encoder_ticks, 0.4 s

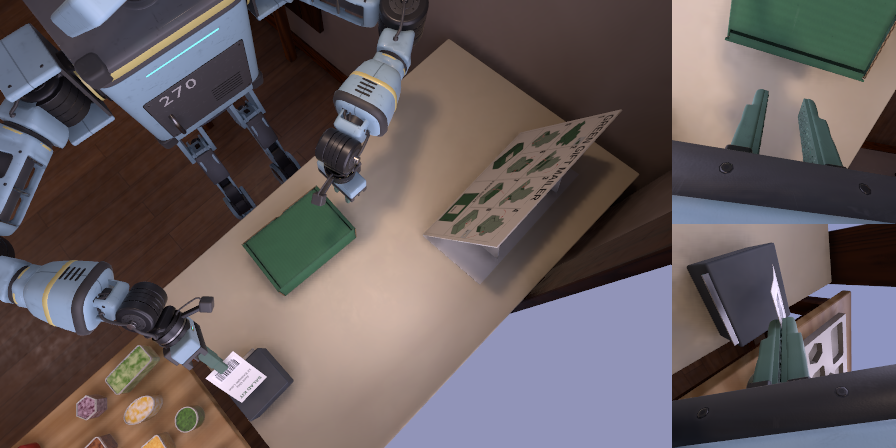R joints 106 59 -103 100 50 -43 -35, 624 -334 189, 70 7 -71, 71 8 70, 0. L joints 104 30 -96 100 85 -81 -15, 472 116 148, 0 -2 -100, -100 -8 1, 29. Torso joints 469. Base. Camera 805 -74 1049, -30 13 -95, 62 78 -9
3256,2722,878,3186,2613,1558,1647,0,3227,2394,951,3185,3017,1124,1874,29,469,0,0,2048

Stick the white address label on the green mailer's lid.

3267,2701,873,3268,2549,1480,1758,0,3228,2396,952,3186,3017,1124,1874,29,469,0,0,2048
